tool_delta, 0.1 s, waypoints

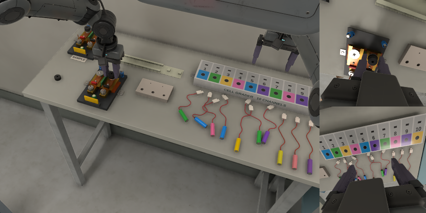R 374 634 718, 0 100 0, 94 0 -33, 94. L -159 757 785, 0 100 0, 97 0 -25, 30. Base. Camera 819, 2 77 64, 100 -2 0

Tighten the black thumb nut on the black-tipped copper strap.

R500500501 L499500500500500471500 B500501500
